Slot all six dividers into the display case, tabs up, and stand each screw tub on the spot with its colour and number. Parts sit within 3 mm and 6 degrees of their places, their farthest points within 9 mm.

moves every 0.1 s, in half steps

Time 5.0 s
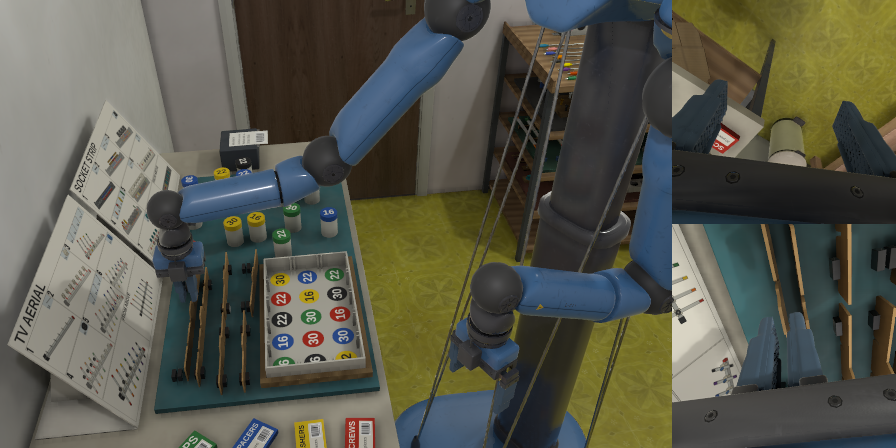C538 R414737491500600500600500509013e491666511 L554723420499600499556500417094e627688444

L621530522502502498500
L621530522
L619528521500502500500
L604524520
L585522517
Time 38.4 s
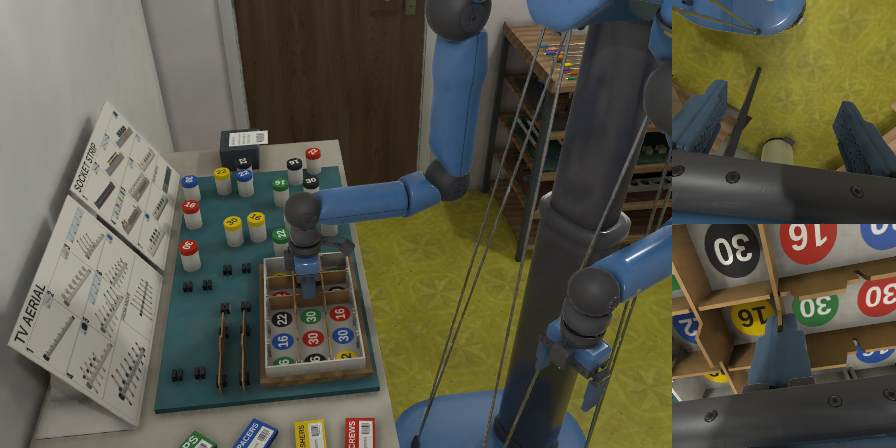C538 R477746500499600500511500401004e553689528 L595733427500600500554500416094e661669471

hold
hold
hold
R500498500
R500488500
R500476500
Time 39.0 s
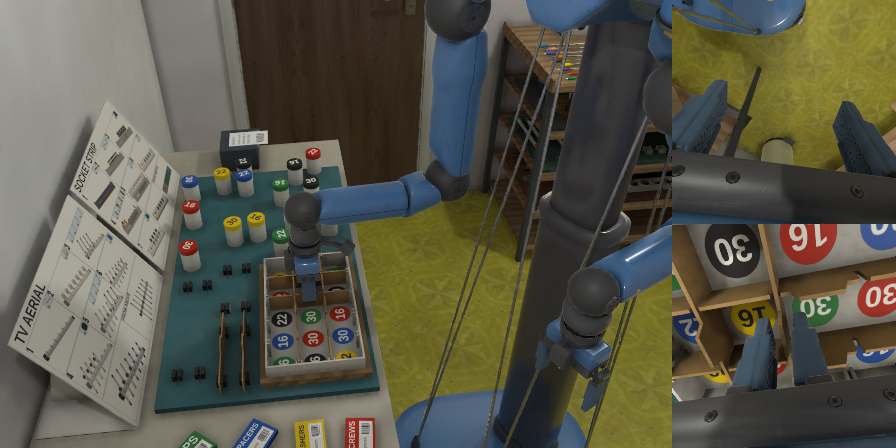C538 R477746500499600500511500401018e553689528 L595733427500600500554500416094e661669471

R500462500
R498452498500498500500
R488466490500488500500
R476486480500476500503
R461496469500460498500
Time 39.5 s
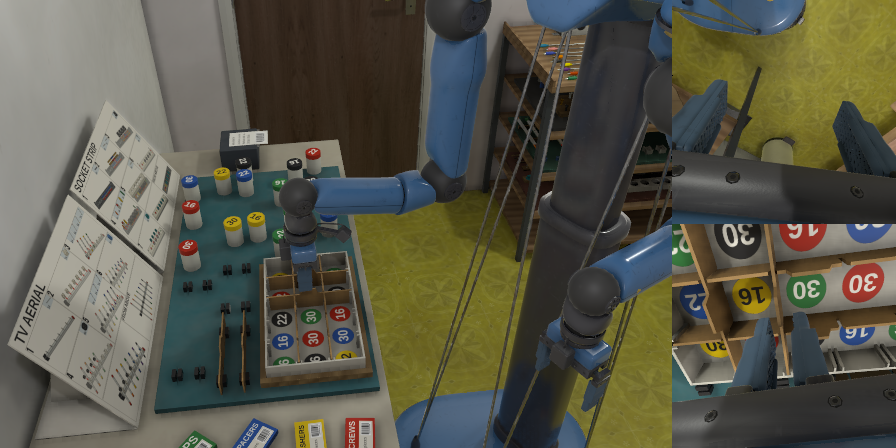C538 R475737498499600500520500402018e549690526 L595733427500600500554500416094e661669471

R447498458500446498500
R439500451500438500500
R437500450500436500503
R437500450500434500500
R437498450500434500500
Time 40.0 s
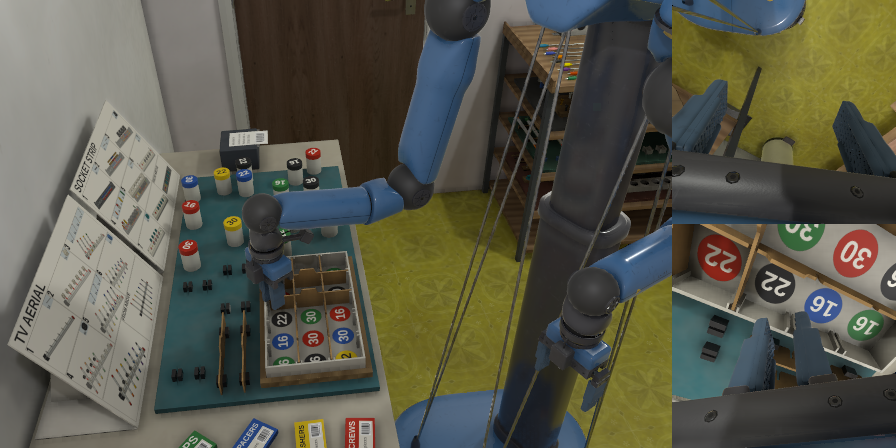C538 R458737485500600500571500430021e531687518 L594733427500600500554500416094e661669471

R437498450498434500500
R437498450498434500500
R439500451500436502500
R439500451500438502500
R446498456500444500500
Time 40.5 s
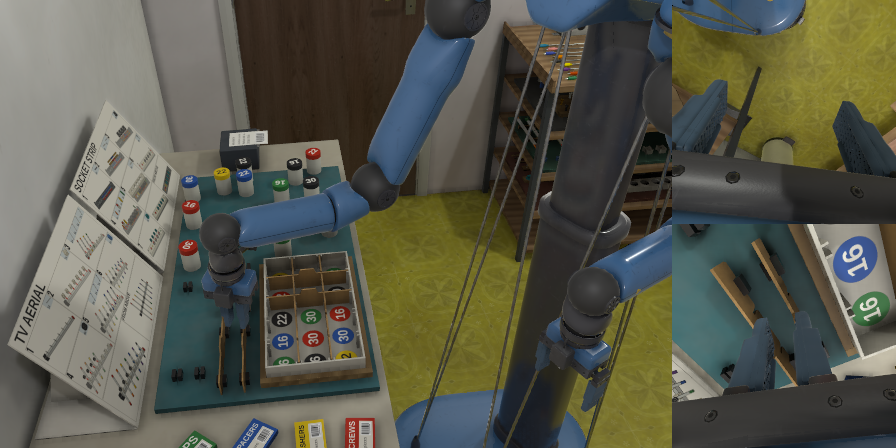C538 R441737471500600500599500485021e512679507 L594733427500600500554500416094e661669471

R456498464500454500500
R471498479498470500500
R486498491498484500500
R495498497
R500498500500500502500
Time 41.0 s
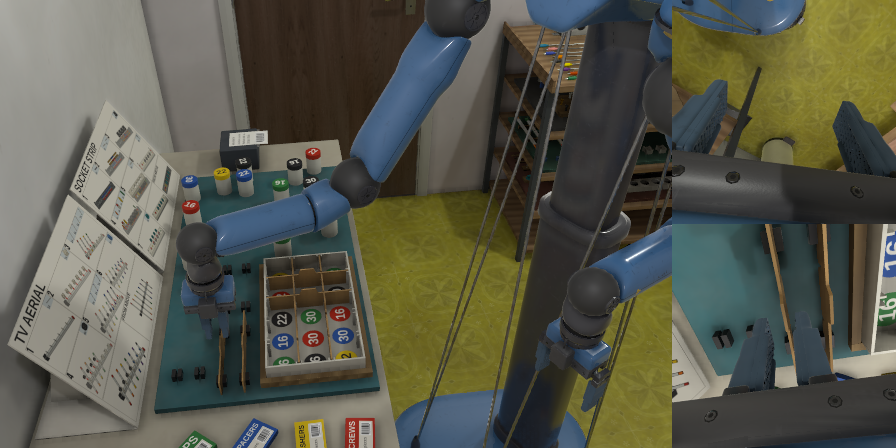C538 R434737465501600500599499511021e504673502 L594733427500600500554500416094e661669471

hold
hold
R500512498
R502524498
R502534500
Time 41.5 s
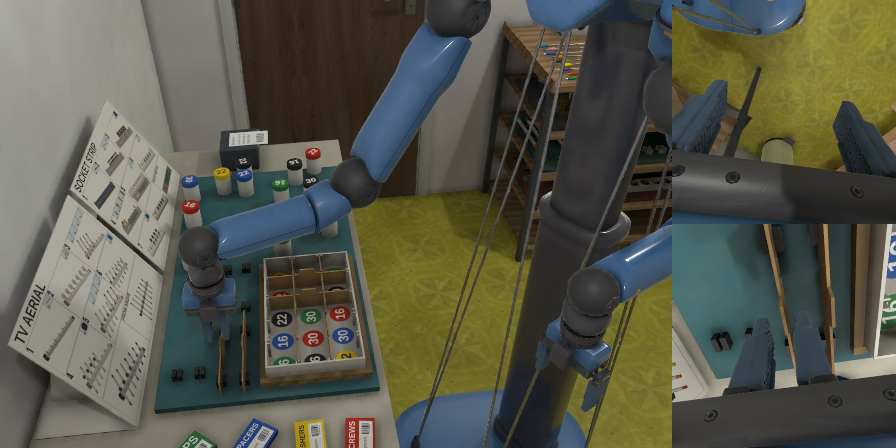C538 R434739465500600500599500510021e504673502 L595733427500600500554500416094e661669471

R500538500
R500532500
R500520500500500500479
R500512500
R500506500
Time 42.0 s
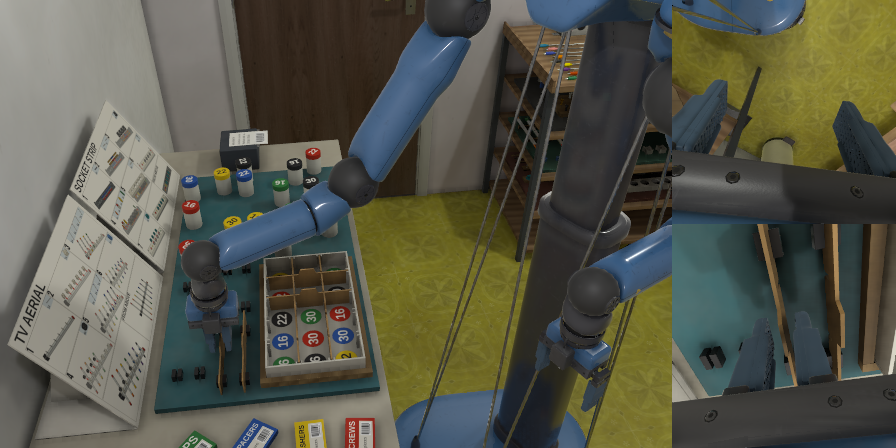C538 R434747465500600500599500510021e503672502 L594733427500600500554500416094e661669471

hold
hold
hold
hold
R500490500
R500474500
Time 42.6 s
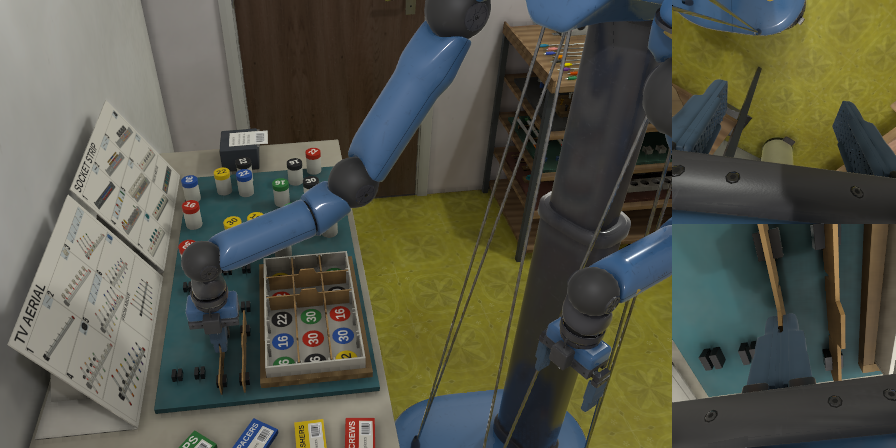C538 R434746465500600500599500510002e503673502 L594733427500600500554500416094e661669471

R500448500
R500426500
R506430501500504500500
R513450502500510500500
R527474501500526498500
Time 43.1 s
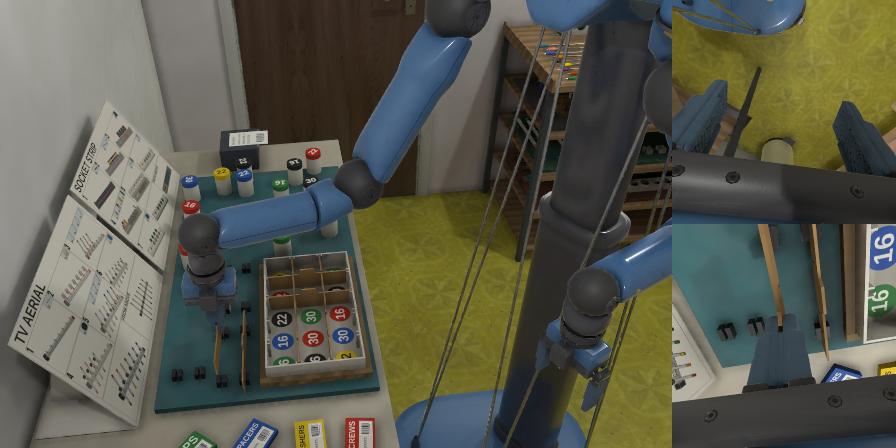C538 R435730465499600500600501507002e506675503 L595733427500600500554500416094e661669471

R543490501500542498500
R560500504500556500500
R569500507500566500500
R573500506500568500500
R572500504500568498500
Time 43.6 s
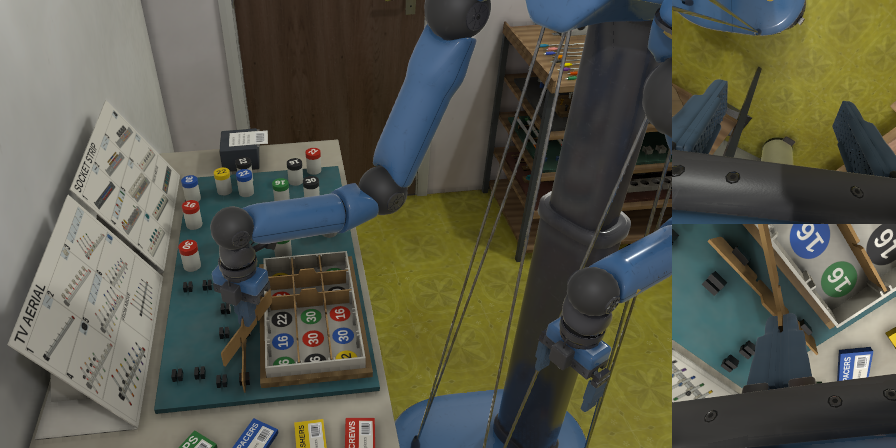C538 R451729466499600500589501454002e519682508 L594733427500600500554500416094e661669470

R571500506500568498500
R571502506502568498500
R570502504502570500500
R568500505500568500500
R564500505498564498500
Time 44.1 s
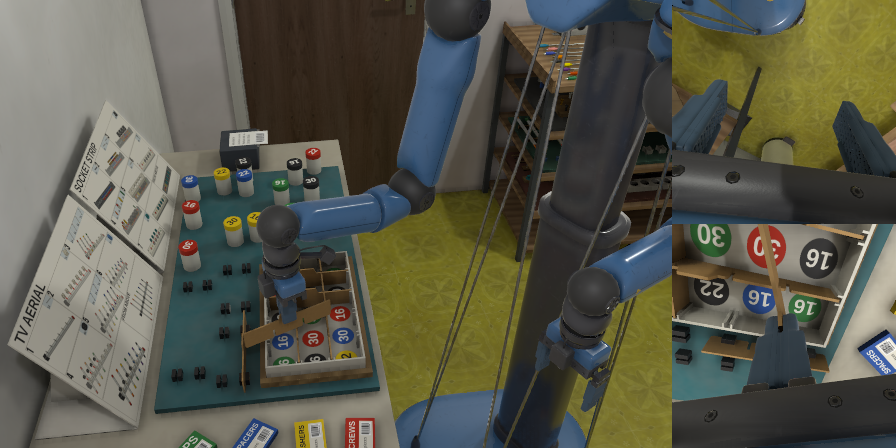C538 R471729467500600500542501409002e534687514 L594733427500600500554500416094e661669470

R558502505500556498500
R541510502500538500500
R521518502500522500500
R508520500500510498500
R502518500
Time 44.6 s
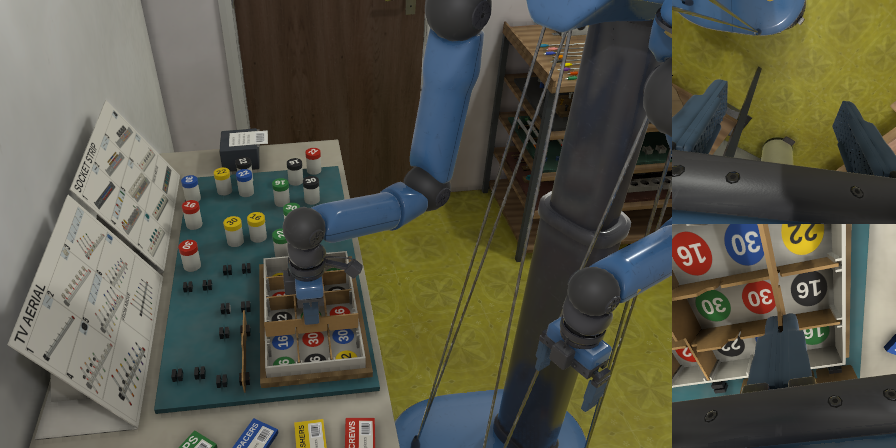C538 R481733468500600500511500401002e541689519 L595733427500600500554500416094e661669471

R500512500500500500500
hold
hold
hold
R500502500
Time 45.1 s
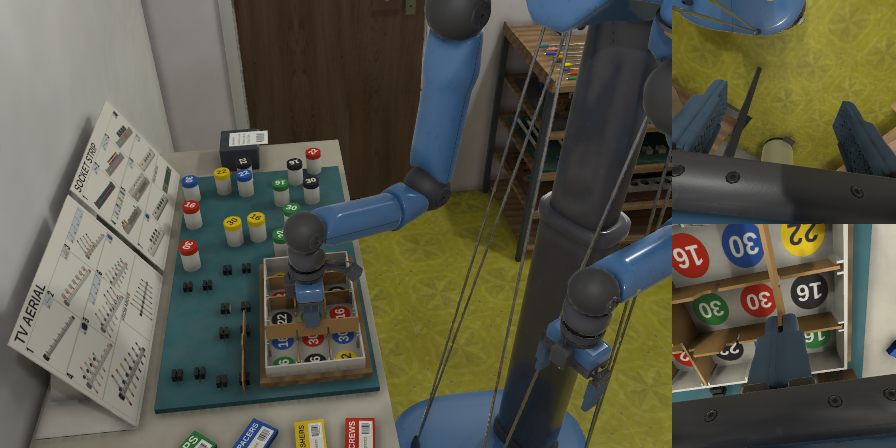C538 R481734468500600500511500401002e541689519 L595733427500600500554500416094e661669471

R500506500
R500510500
R500514500
R500516502
R500518502
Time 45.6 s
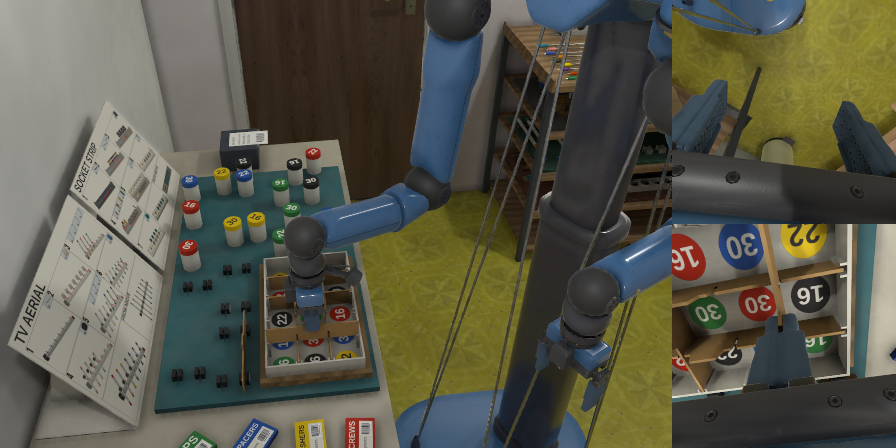C538 R481737468500600500511500401002e541689519 L594733427500600500554500416094e661669471

R500522500
R500524500
R500526500
R500528500
R500526500
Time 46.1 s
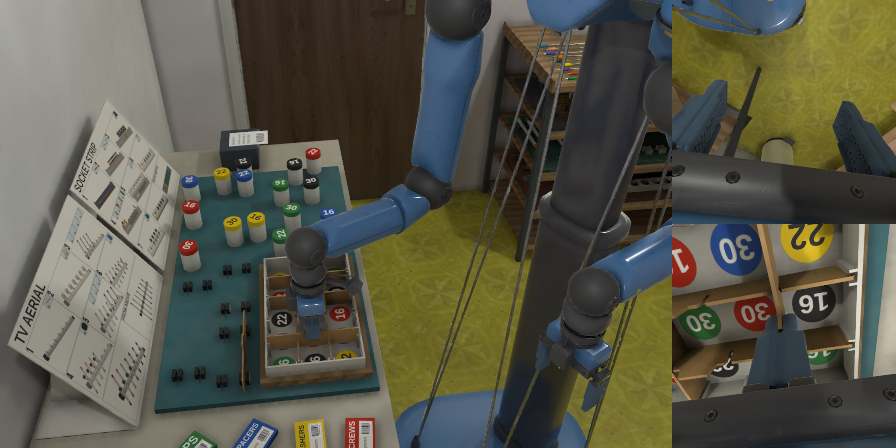C538 R481744468501600500511500401002e542689520 L595733427500600500554500416094e661669471

R500518500
R500510500
hold
hold
R500502500500500500516
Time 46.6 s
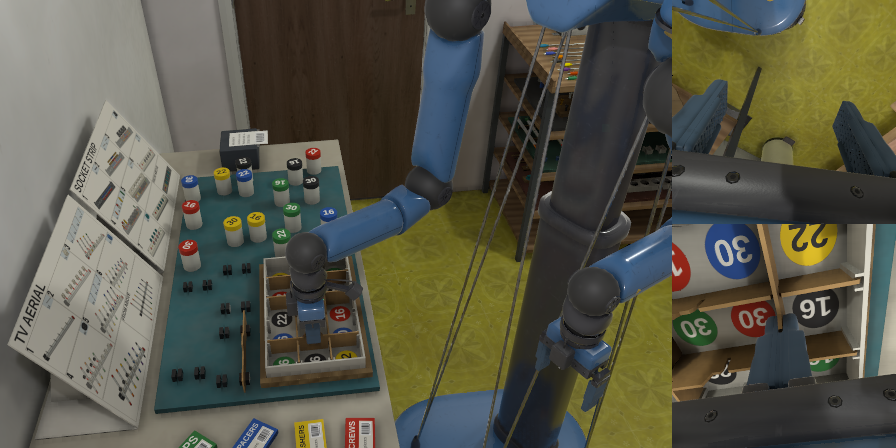C538 R481746468500600500511500401002e542689520 L595733427500600500554500416094e661669471

hold
R500500500
hold
hold
hold
R500498500
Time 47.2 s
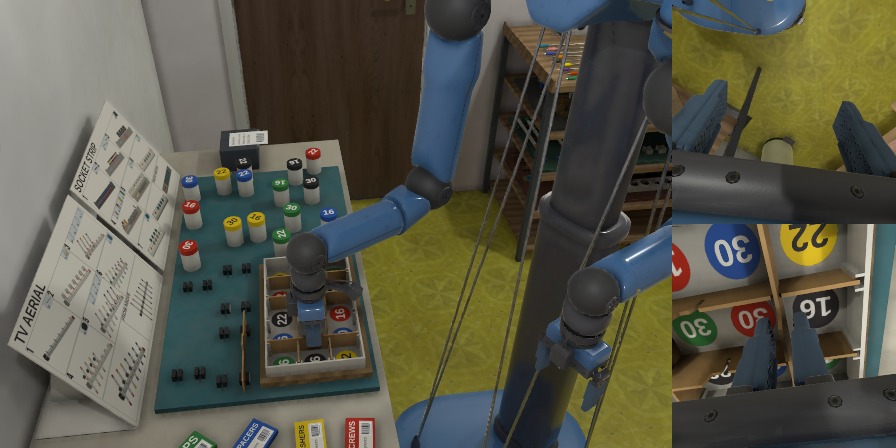C538 R481746468500600500511500401018e542689520 L594733427500600500554500416094e661669471

R500488500
R500476500
R498462500
R496452501500498500500
R490464500500488500500
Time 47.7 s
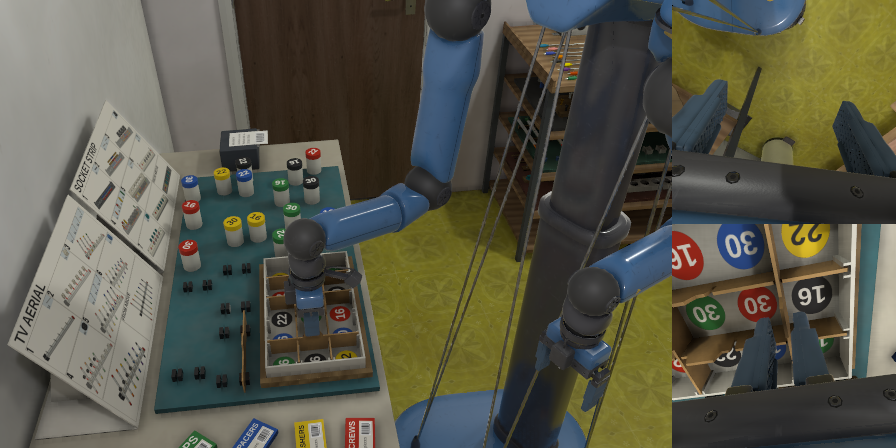C538 R480737468500600500513500401018e541689520 L595733427500600500554500416094e661669471

R481486498500476500503
R469496498500460500500
R456500497500446500500
R450500496500438500500
R449500498502436500500
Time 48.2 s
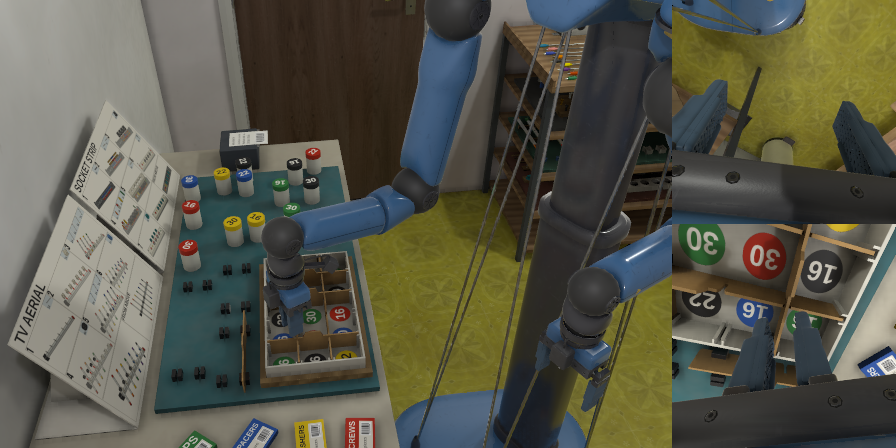C538 R470737468500600500556500417021e535687515 L594733427500600500554500416094e661669471

R449498498500434500500
R450498496500434500500
R449500498500434502500
R449500498500434502500
R448498496500434500500
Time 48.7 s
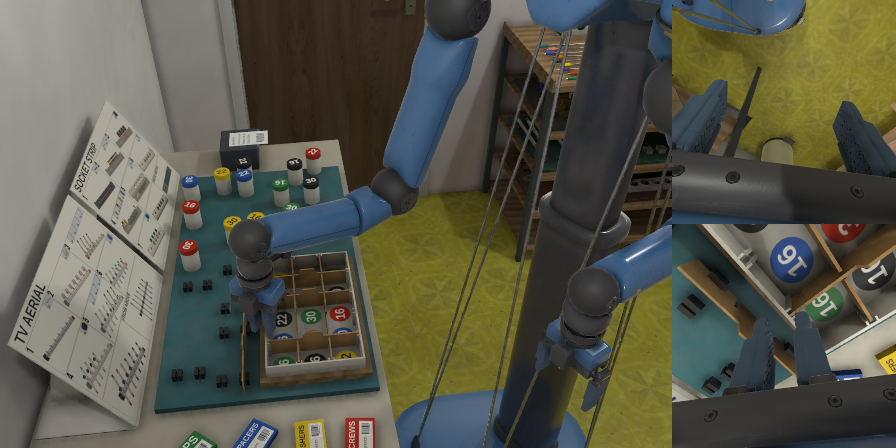C538 R455737467500600500594500467021e524684510 L595733427500600500554500416094e661669471

R448498496500436500500
R456500497498444500500
R465500499498454500500
R478498500500470502500
R490498500500484502500
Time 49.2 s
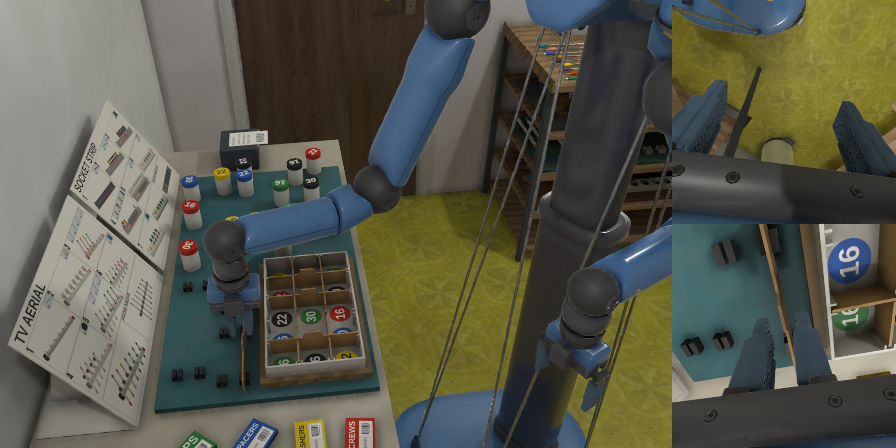C538 R445737466500600500600500509021e515680506 L594733427500600500554500416094e661669471

hold
hold
hold
R500512498
R500524498
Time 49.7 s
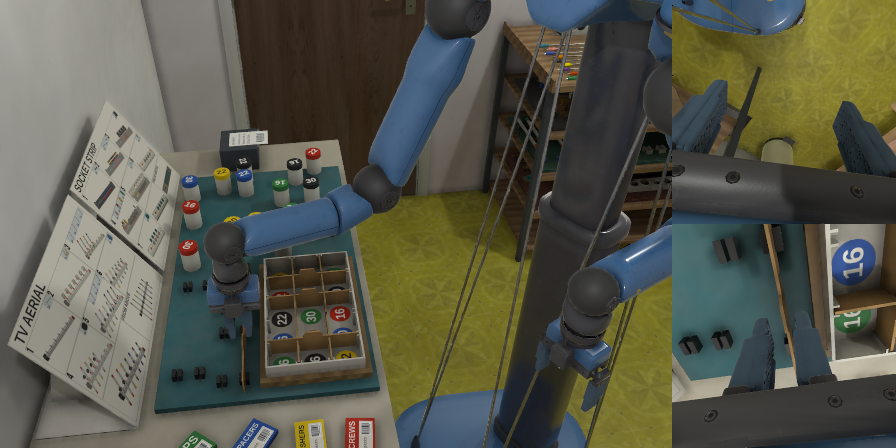C538 R445738466500600500599500510021e515680506 L595733427500600500554500416094e661669471

R500534498
R500538500
R500532500
R500520500500500500479
R500512500
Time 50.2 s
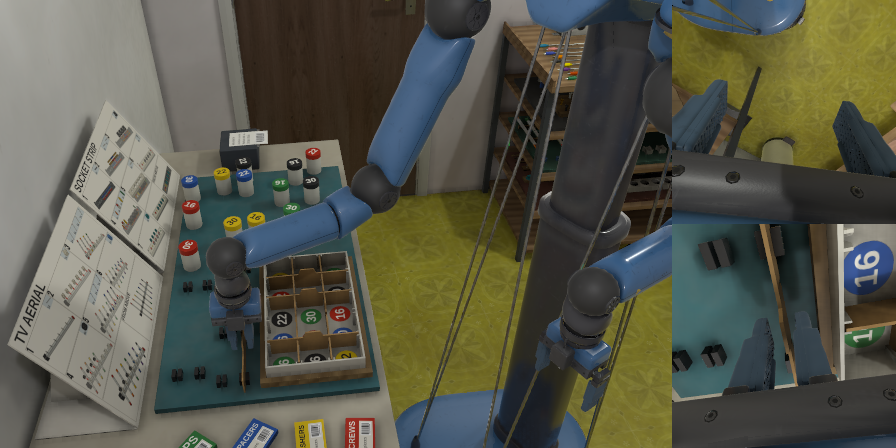C538 R445746466500600500599500510021e514679506 L594733427500600500554500416094e661669471

hold
R500502500
hold
hold
hold
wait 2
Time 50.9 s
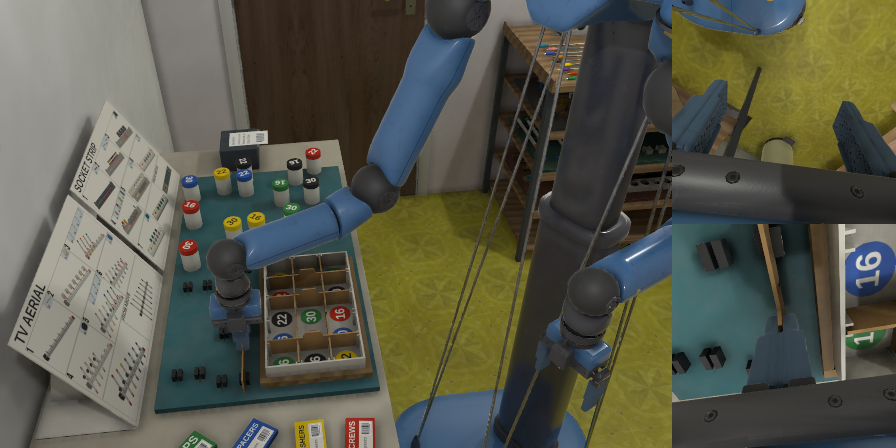C538 R445747466500600500599500510002e514679506 L595733427500600500554500416094e661669471

R500490500
R500476500
R500450500
R502428502
R504430501500504500500
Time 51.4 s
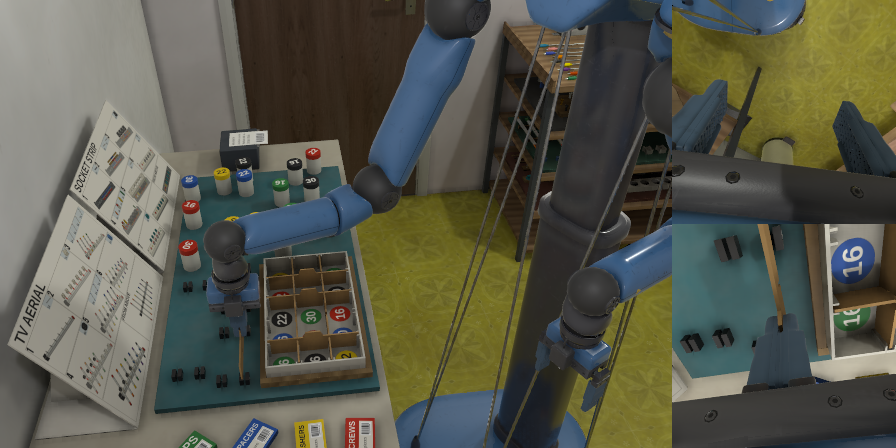C538 R445735466499600500600501510002e515680506 L594733427500600500554500416094e661669471

R507446503502510500500
R518470509502524498500
R530490516500540498500
R541500522500552500500
R548500527500562500500
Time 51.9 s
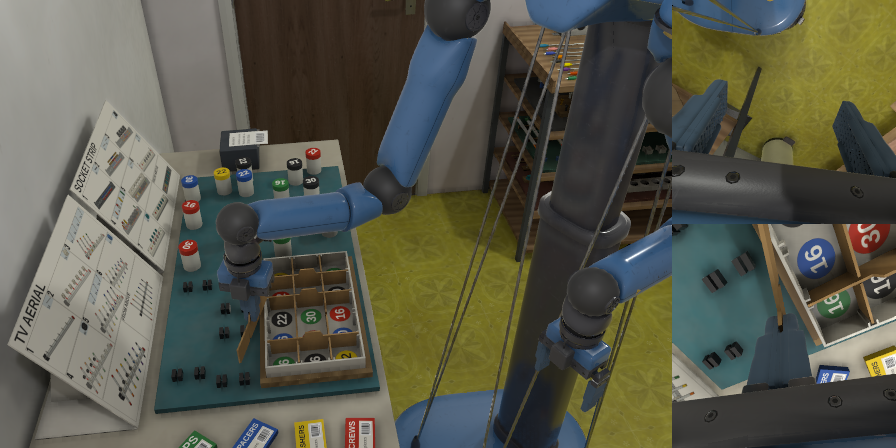C538 R451729469500600500598500481002e520683509 L594733427500600500554500416094e661669471

R551500529500566500500
R550500527500568500500
R552500526500568500500
R552500526500568500500
R550502527500566500500
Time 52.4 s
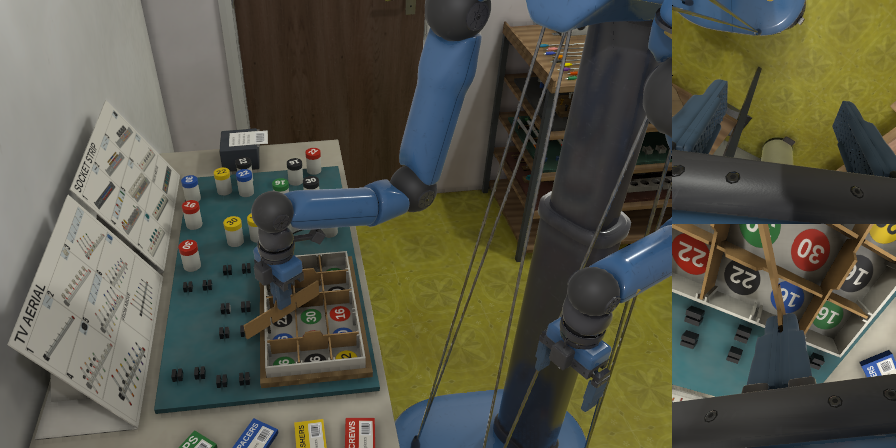C538 R467729478499600500561501421002e534687517 L594733427500600500554500416094e661669471

R548502527500566498500
R548500527500564498500
R544500524500560500500
R532510518500544500500
R520518510500526500500
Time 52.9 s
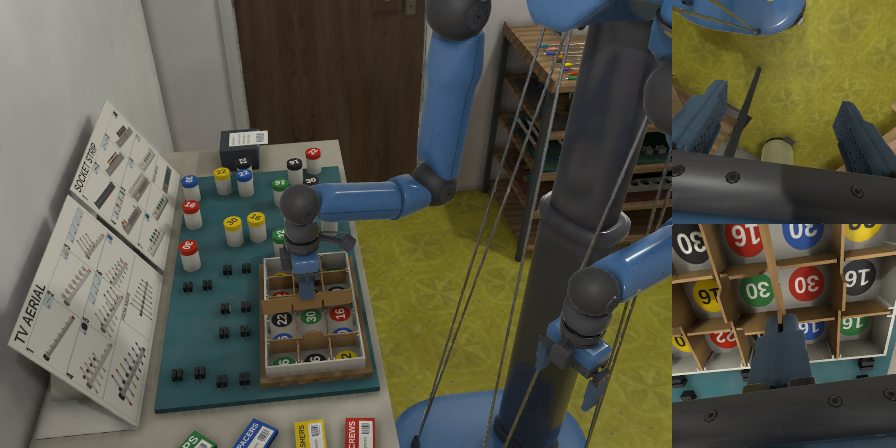C538 R478731484500600500514500401002e545689524 L595733427500600500554500416094e661669471

R509522504500514500500
R502520502
hold
R500502500
hold
hold
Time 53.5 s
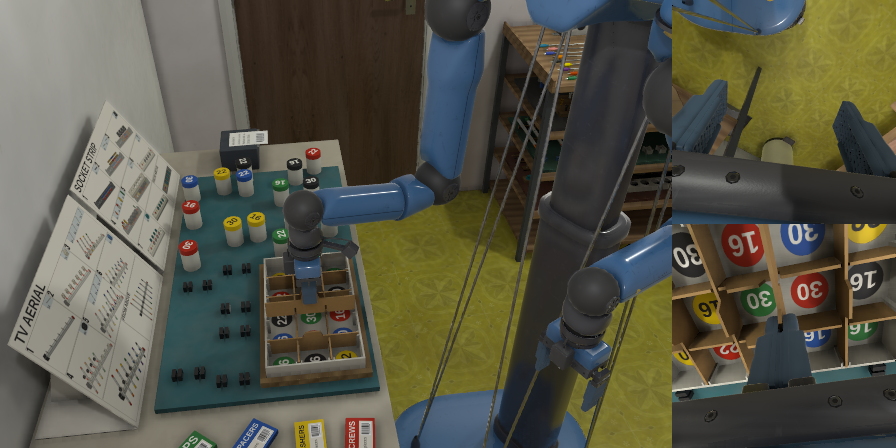C538 R479734484499600500510500401002e547689525 L595733427500600500554500416094e661669471

R500504500
R500508500
R500510500
R500512500
R500516500
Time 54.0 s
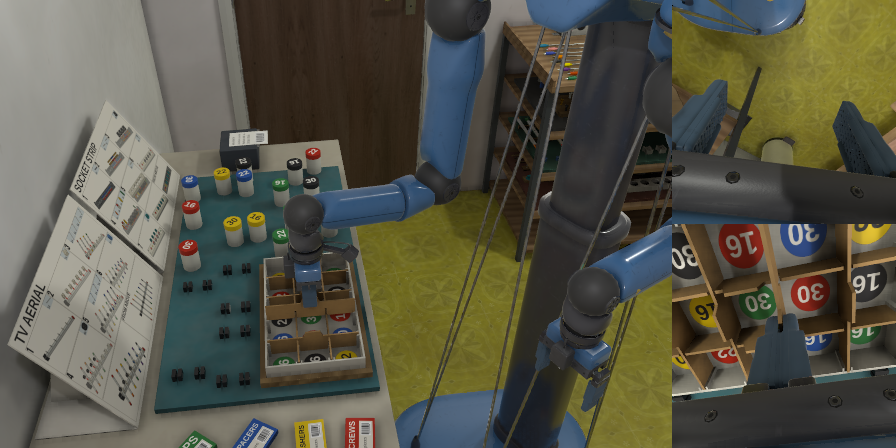C538 R479737484500600500510500401002e547689525 L594733427500600500554500416094e661669471

R500518500
R500522500
R500528500
R500530500
R500528500
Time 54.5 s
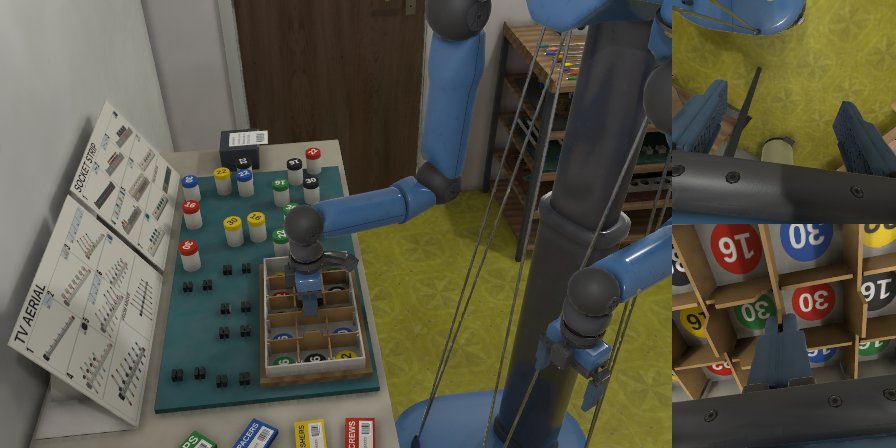C538 R479743484500600500510500401002e548689525 L595733427500600500554500416094e661669471

R500524500
R500518500500500500500
R500510500
hold
hold
